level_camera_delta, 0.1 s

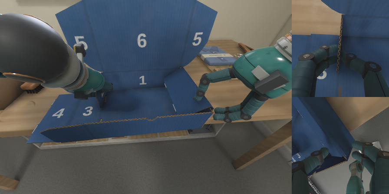R 156 201 196, -37 90 23, 77 43 -46, 44, tips 0 -31 146, 12 30 147, -12 30 147. L -148 229 285, -6 77 64, 99 0 10, 0, tips 0 4 142, 12 -9 145, -12 -10 145. Base. Head 0 42. Camera 1038, 0 67 74, 100 0 0

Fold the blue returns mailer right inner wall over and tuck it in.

R490504496499516499499t500500500i500499499m500499500 L499508498498500500500t500479487i500514495m500521488 B500500500
